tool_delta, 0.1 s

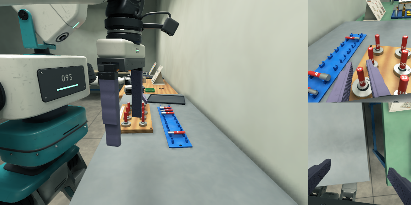R -55 141 311, 0 100 0, -19 0 -98, 128. L -64 268 906, 45 37 -81, -87 0 -49, 31. Base. Camera 367, 1 29 96, 100 -2 0

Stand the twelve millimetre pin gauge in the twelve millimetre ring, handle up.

R500500500 L523496492503486493500 B500500500
